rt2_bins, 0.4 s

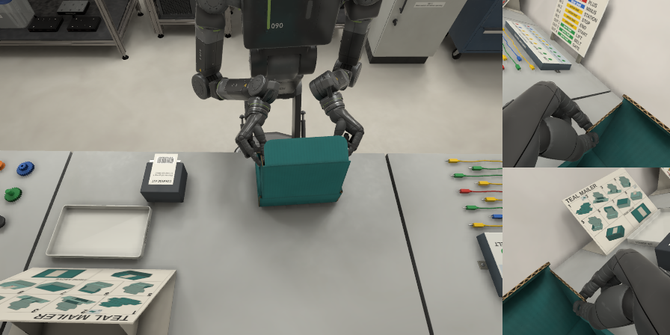R 440 -122 1024, 83 32 -45, 41 -90 11, 0, tips 17 39 125, 16 53 126, 6 45 63, -10 41 57, -22 41 51. L 440 114 1024, 82 -34 -46, -43 -90 -11, 0, tips 16 -40 124, 16 -54 126, 6 -45 63, -10 -42 56, -22 -42 51. Base. Camera 887 -168 1740, -51 2 -86, 7 100 -2

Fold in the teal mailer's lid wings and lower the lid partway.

0 107 129 103 138 105 125 255 128 128 128 128 128 128 128 128 128 128 129 127 128 128 128 107 128 103 119 105 130 255 127 127 128 128 128 128 128 128 128 128 126 127 128 128 128 128 128 128
